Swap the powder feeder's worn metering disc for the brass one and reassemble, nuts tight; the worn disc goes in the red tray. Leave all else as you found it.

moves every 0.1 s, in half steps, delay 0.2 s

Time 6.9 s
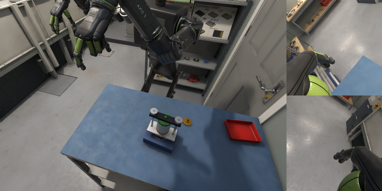C548 R387584455500600499444499417096t515488623i524605624m506606625r490540566l479539560e404582535 L461562348500600500556500583096t515512623i524395624m506394625r490460566l479461560e527570373

hold
hold
hold
hold
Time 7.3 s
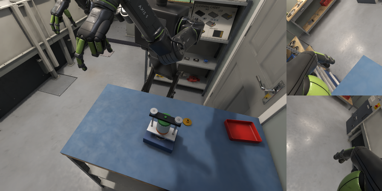C548 R388584454500600499444499417096t515488623i524605624m506606625r490540566l479539560e404582535 L462562348500600500556500583096t515512623i524395624m506394625r490460566l479461560e527570373

hold
hold
R504506488500512500500 L524512493500494500500t500490501i500514501m500511500e521508488
R503516476500524500500 L544528486500486500500t500488501i500515501m500512500e549514473
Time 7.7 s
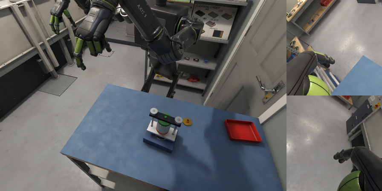C548 R387584455500600499444499417096t515488623i524605624m506606625r490540566l479539560e404582535 L461562348500600500556500583096t515512623i524395624m506394625r490460566l479461560e526570373

R504522460500536500500 L564544477500480500500t500487501i500513500m500512500e572518464
R507526454501542502500e482524432 L575552471500476500500t500488500i500511500m500512500e586518466
R508526455501540502500e485510440 L580556471500474500500t500487500i500505500m500512500e591514465
R506520467500532500500e490500458 L579554473500474500500t500495500i500505500m500510500e592506474
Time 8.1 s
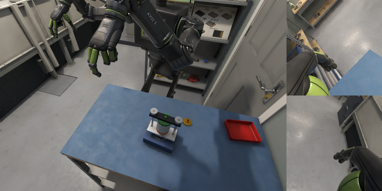C548 R387588448500600499428500431096t515488623i524605624m506606625r490540566l479539560e402586528 L471570345500600499546501589076t515499624i524410625m506406625r490460566l479461560e536573368

R503510483500518500500e495498479 L579554476502474499500t500495500i500503500e593500486
Re498500490 L578552475502474499500t500495500i500504500e591494487
L579552473501474502500t501478497i499511499m500509498r500499498l500499498e590488495
L578554472501474502500t500493500i500504500m500504500r500499500l500499499e589488501
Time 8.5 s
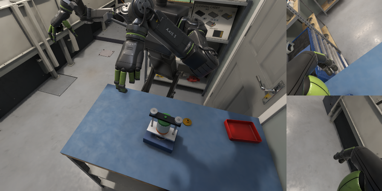C548 R388592442500600500416500446096t515488623i524605624m506606625r490540566l479539560e400587519 L488583338500600499527500596059t515491624i524417625m506418625r490460566l479461560e557575362

L580554471500474500500t500504500i500498500m500499500r500500501l501500500e579498505
L576552473500476500500l500500501e563512507
L557552480502478499500e543522506
L534544489502484499500i500499500e522518504
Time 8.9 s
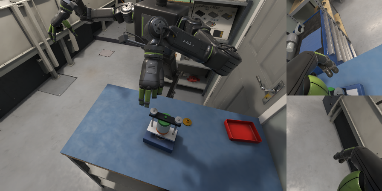C548 R388592442500600500416500446096t515488623i524605624m506606625r490540566l479539560e399587518 L505595332500600499508501600048t515483624i524420625m506421625r490460566l479461559e577573362

L517524496500492500500
hold
hold
hold
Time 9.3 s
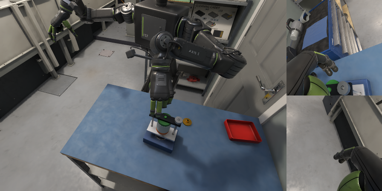C548 R388592442500600500416500446096t515488623i524605624m506606625r490540566l479539560e399587518 L511603329500600500498500600055t515488624i524418625m506419625r490460566l478461560e584577363

hold
hold
R504498502
R504496502 L504496502
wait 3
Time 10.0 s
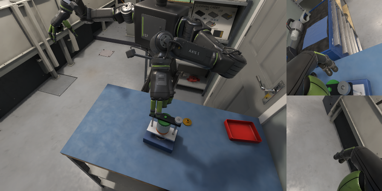C548 R388592442500600500416500446096t515488623i524605624m506606625r490540566l479539560e399587518 L511602330500600500498500600055t515488624i524418625m506419625r490460566l478461560e584577363

L504516502t500487500i500512500m500512500
L504534502
L504536502t500488500i500512500m500512500
L502528503t500490500m500505500
L501516502t500498500i500505500m500505500
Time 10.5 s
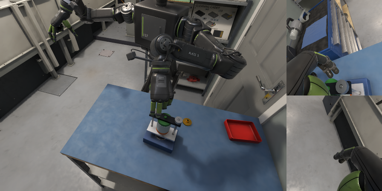C548 R388592442500600500416500446096t515488623i524605624m506606625r490540566l479539560e399587518 L511606330500600500498500600038t515480624i524427626m506427625r490460566l478461560e585578363

L501504502t500497500i500505500m500505500
Lt501492498i499505499m500504499r500500499
Lt503472490i498513496m500512495r500500497l501500498
Lt506457478i497521491m499520490
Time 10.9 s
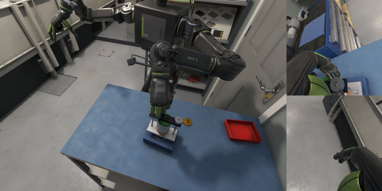C548 R388592442500600500416500446096t515488623i524605624m506606625r490540566l479539560e399587518 L511610330500600500498500600026t515474625i524434626m506434626r490460566l478461560e585580364

Lt506456476i497523490m499521489r500500497l501500497
Lt506456476i497524490m499523489r500500497
L503496500500498500500t506458478m500522490r500500497l501500497
Lt505461481i497521492m500520491r500500497
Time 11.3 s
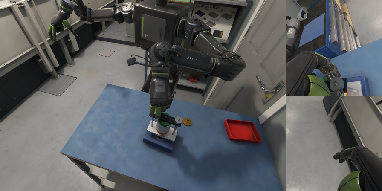C548 R388592442500600500416500446096t515488623i524605624m506606625r490540566l479539560e399587518 L511610330500600500498500600020t515470623i524435625m505435625r490460563l479461557e585580364

L502496499500498500500t504467485i495517494m500517492r500500497l500500498
L503496500500490500500t503474490i496513496m500513495l500500498
L503496500500478500500t503482494i497509497m501509496r500499497l500500498
L503498500500468500500t502486496i498508498m501507497l500499498
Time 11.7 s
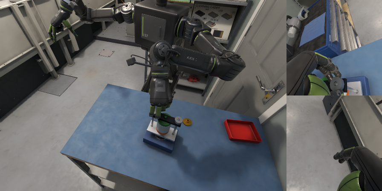C548 R388592442500600500416500446096t515488623i524605624m506606625r490540566l479539560e399587518 L511610330500600500496500600020t515471624i525436625m505435625r490460560l479461554e585580364

L503498500500462500500t502489497i498506498m500506498l500499498e471486494
L503498500500460500500t502487496i498507498m500507497r499499499e471470494
L503498500499458498500t503479494i498510497m500510496l500499499e466466497
L503498500499444498500t504471489i497514495m500514494r499499499e456456497
